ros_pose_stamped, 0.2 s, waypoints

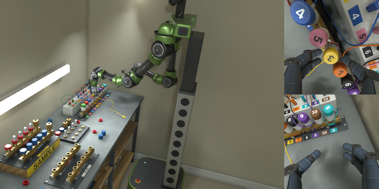R 500 -274 142, 57 0 -82, -14 -98 -10, 50, tips 0 -34 146, 12 33 147, -12 33 147. L 663 -41 114, -5 -4 -100, 82 -57 -1, 46, tips 0 32 145, 12 -31 146, -12 -31 147. Base. Camera -161 1931 1119, 18 -89 -41, -96 -24 10
right_pose: {position: {x: 0.4997, y: -0.2741, z: 0.1420}, orientation: {x: -0.950, y: 0.083, z: -0.299, w: 0.028}}
right_gripper: {position: 0.0499}
right_thumb: {thumb_x: 0.0000, thumb_y: -0.0339, thumb_z: 0.1455}
right_index: {index_x: 0.0115, index_y: 0.0333, index_z: 0.1468}
right_middle: {middle_x: -0.0115, middle_y: 0.0329, middle_z: 0.1467}
left_pose: {position: {x: 0.6634, y: -0.0413, z: 0.1145}, orientation: {x: 0.885, y: 0.464, z: -0.030, w: 0.008}}
left_gripper: {position: 0.0456}
left_thumb: {thumb_x: 0.0000, thumb_y: 0.0319, thumb_z: 0.1450}
left_index: {index_x: 0.0115, index_y: -0.0308, index_z: 0.1464}
left_middle: {middle_x: -0.0115, middle_y: -0.0308, middle_z: 0.1465}
base: {forward: 0.0000, left: 0.0000, turn_left: 0.000}

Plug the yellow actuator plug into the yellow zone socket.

right_pose: {position: {x: 0.4996, y: -0.2741, z: 0.1420}, orientation: {x: -0.950, y: 0.083, z: -0.299, w: 0.027}}
right_gripper: {position: 0.0500}
right_thumb: {thumb_x: 0.0000, thumb_y: -0.0333, thumb_z: 0.1455}
right_index: {index_x: 0.0115, index_y: 0.0327, index_z: 0.1467}
right_middle: {middle_x: -0.0115, middle_y: 0.0332, middle_z: 0.1472}
left_pose: {position: {x: 0.6470, y: -0.0371, z: 0.1503}, orientation: {x: 0.908, y: 0.414, z: -0.065, w: -0.011}}
left_gripper: {position: 0.0366}
left_thumb: {thumb_x: 0.0000, thumb_y: 0.0249, thumb_z: 0.1450}
left_index: {index_x: 0.0115, index_y: -0.0227, index_z: 0.1464}
left_middle: {middle_x: -0.0115, middle_y: -0.0228, middle_z: 0.1465}
